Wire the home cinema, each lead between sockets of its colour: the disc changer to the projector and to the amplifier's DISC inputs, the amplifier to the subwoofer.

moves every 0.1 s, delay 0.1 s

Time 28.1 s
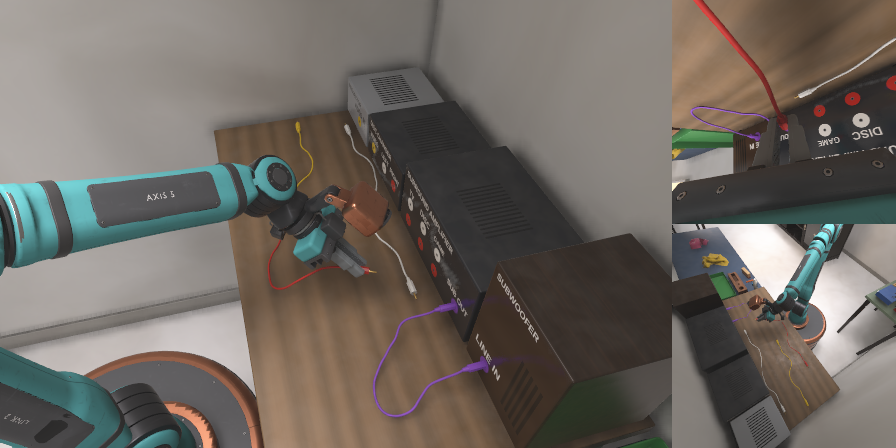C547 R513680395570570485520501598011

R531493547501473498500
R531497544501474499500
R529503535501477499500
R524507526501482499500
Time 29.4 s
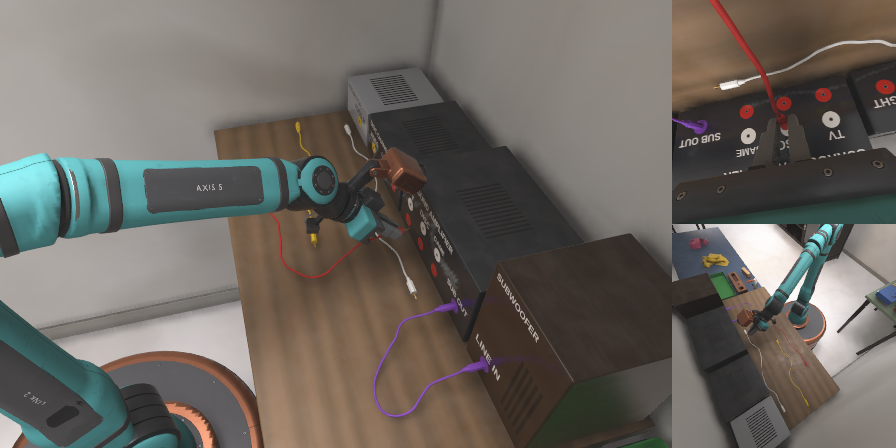C547 R530681416570569518475500597011

R503531501500500501500
R505534501
R508528502
R511519502
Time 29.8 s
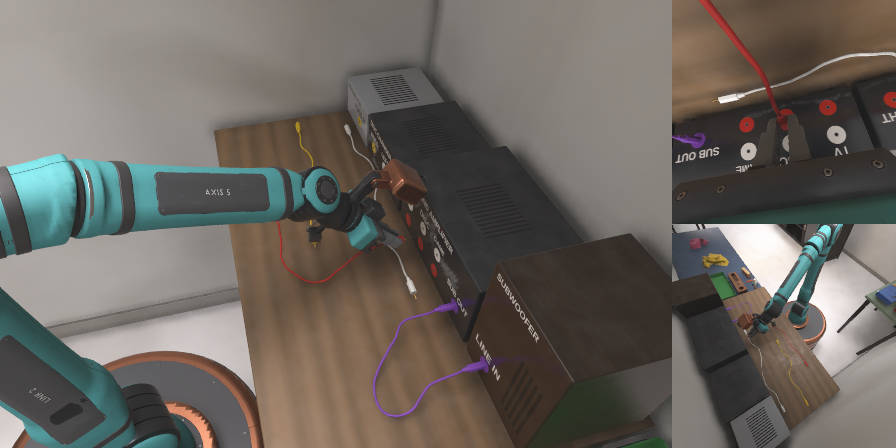C547 R531688416570569518475500597011

R513510503
R513504504
R513500503
R512499503
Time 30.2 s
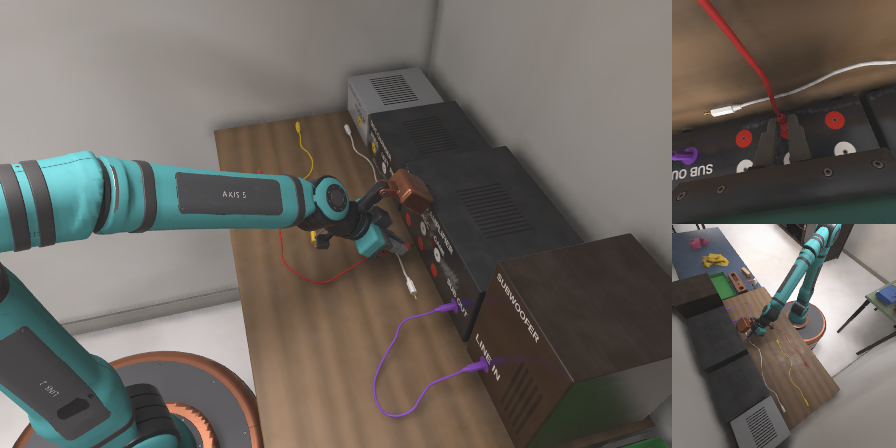C547 R534694417569570518475500597011

R511498502
R510498503
R509498503
R510498503
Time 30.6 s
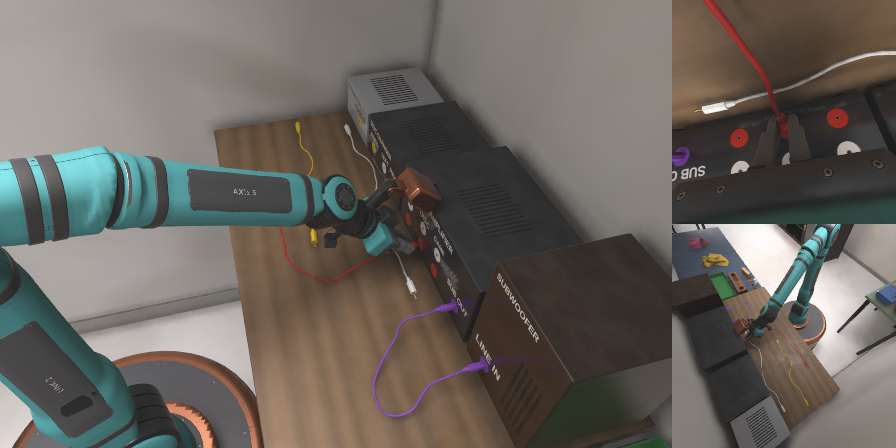C547 R538694418569570518475500597011

R510497503
R512498503
R512498503
hold
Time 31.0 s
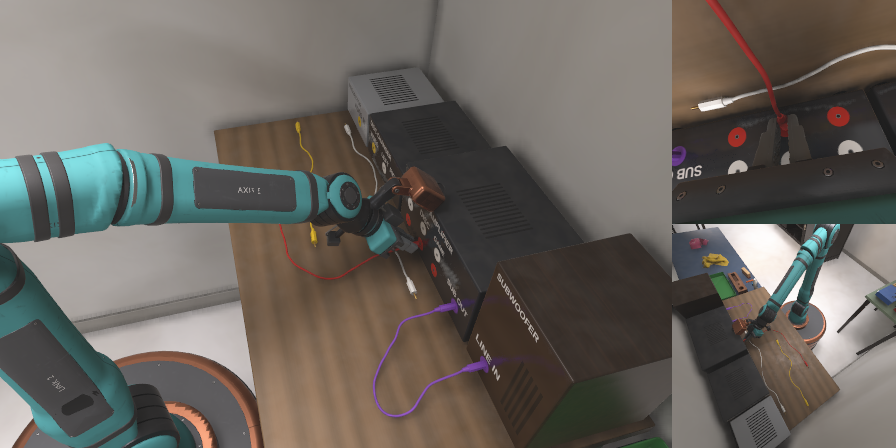C547 R539694418568571517476500597011

hold
hold
R503498501
R501498500500500498510
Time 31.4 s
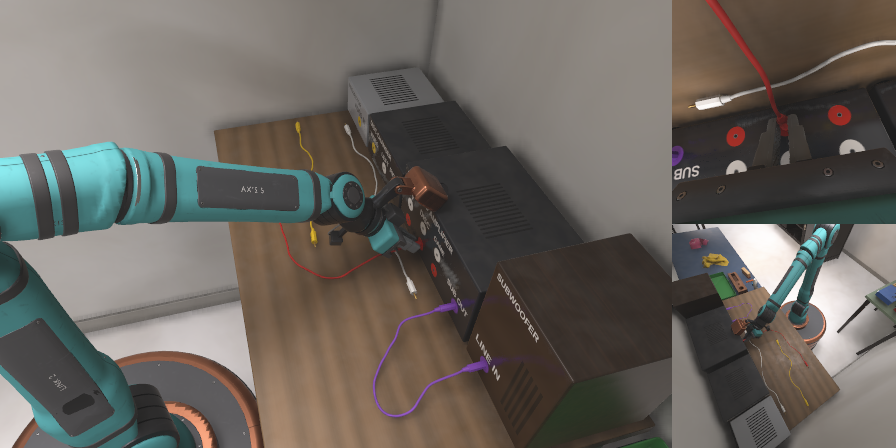C547 R540694418568571517476500597012

R500498500
hold
hold
hold
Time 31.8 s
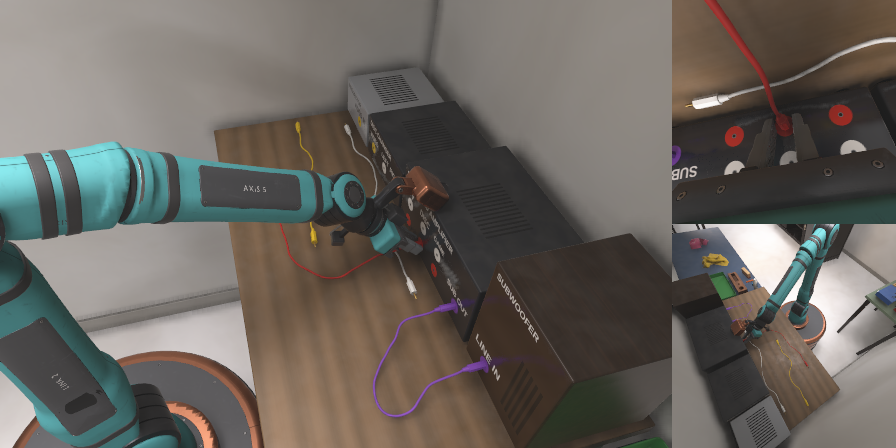C547 R541694419569570517476500597022

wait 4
R499499499
hold
hold
R494489498500497500500
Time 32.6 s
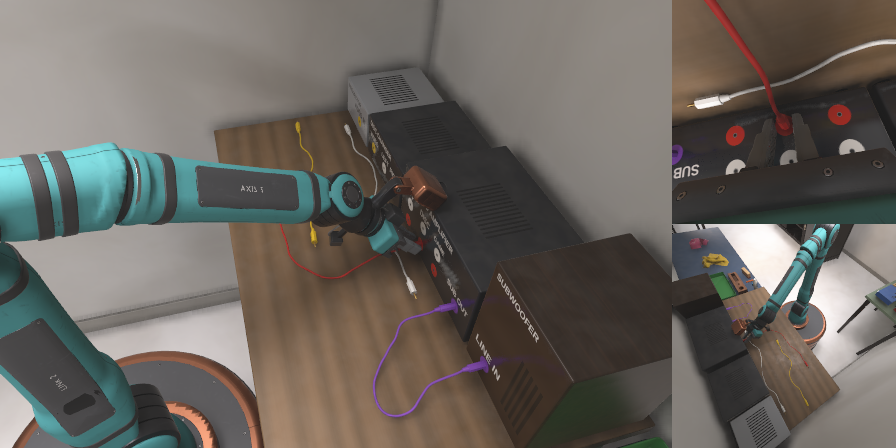C547 R540693419569570517476500597022

R487479499500493501500
R475470503500487502500
R463468510500482502500
R454475520499478503500
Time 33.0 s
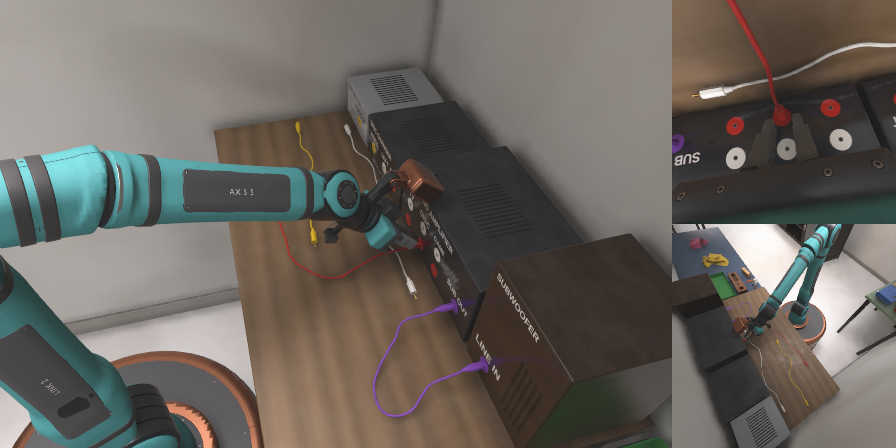C547 R536688419567571522468500595022

R448483529499476503500
R446492536498474503500
R445496540499473503500
R444499542499473502500
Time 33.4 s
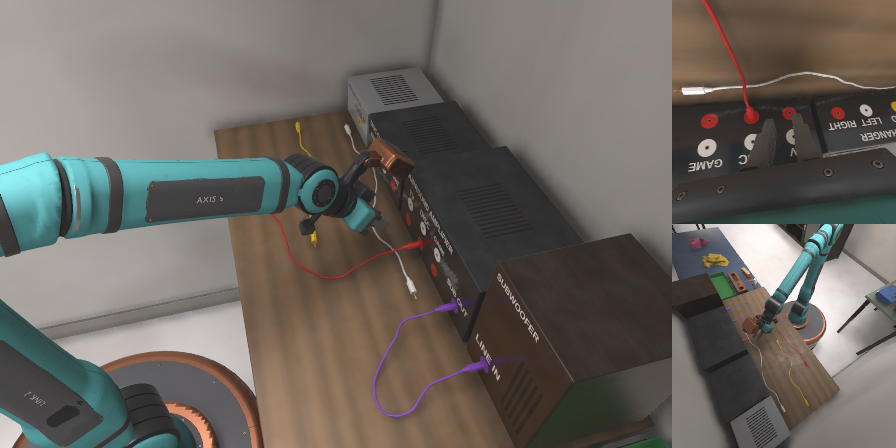C547 R521683427558573536446501584022

R444499543500472502500
R443500543500472501500
R443501543500472501500
R443501542499473501500
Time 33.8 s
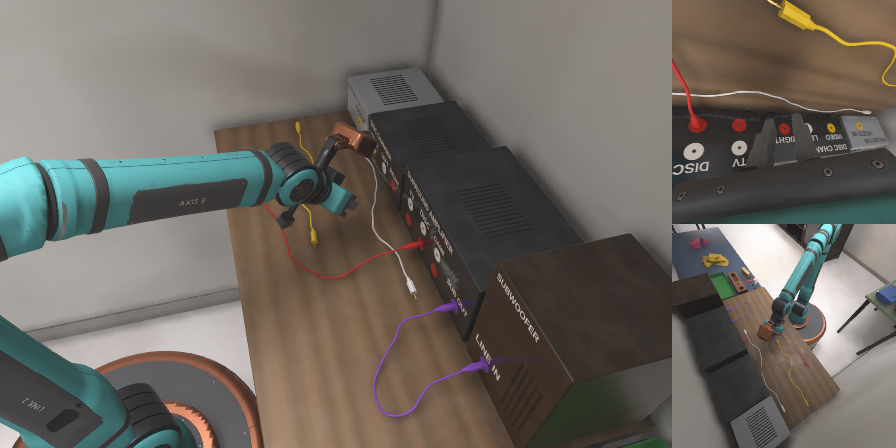C547 R505683441544574550425501566022

R443500541499473502500
R443500541498473502500
R443500541498472502500
R442501541498472502500
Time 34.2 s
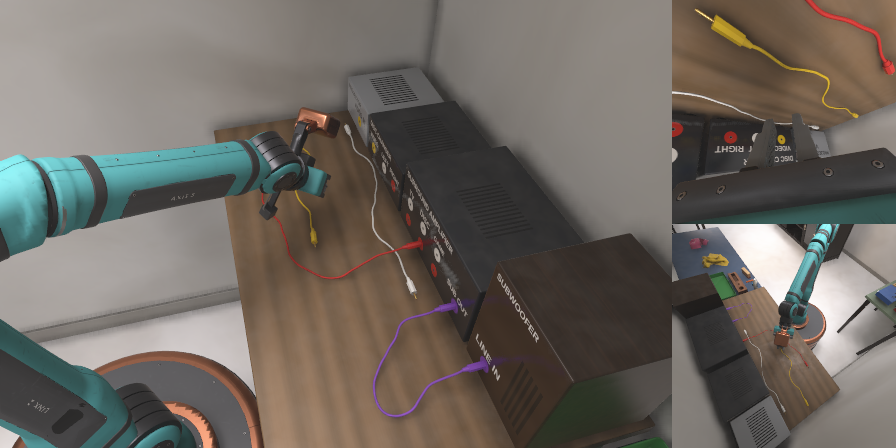C547 R489683453528576559409501542022

R443502540498472502500
R443503539498473501500
R445504539498473501500
R446508538498473501500
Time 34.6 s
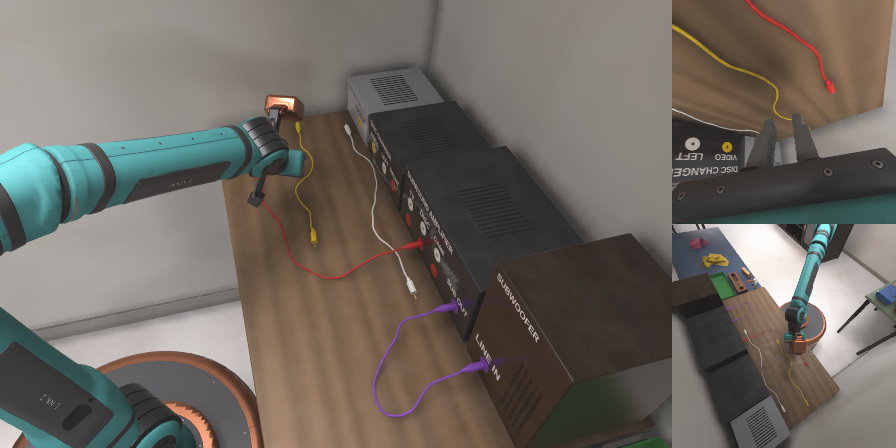C547 R472684466510577563401501515022

R451513536497474501500
R460519530498477501500
R471521523498482501500
R483517514499488501500
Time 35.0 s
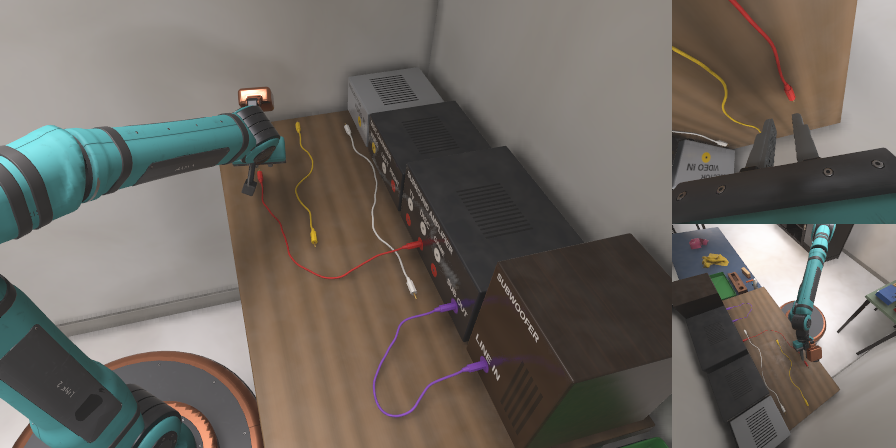C547 R458688477494579561401500489022

R491511507
hold
hold
hold
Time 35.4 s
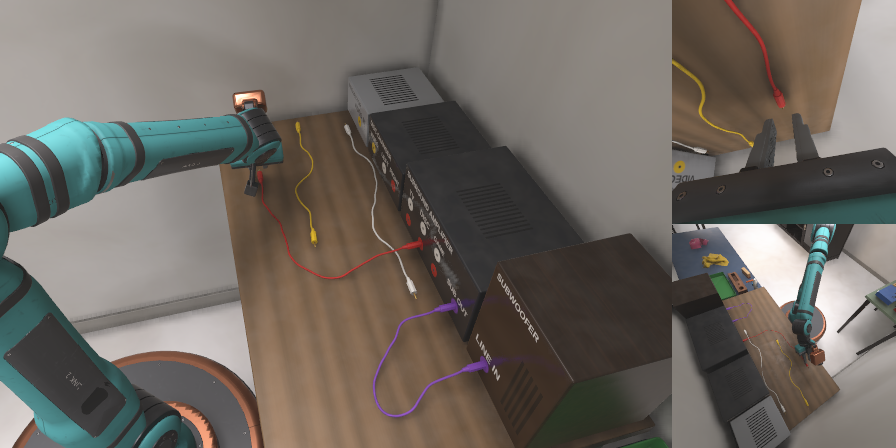C547 R455692480488579560402500481022

hold
R500507502
R499515504500499499500
R499522505
R499523505
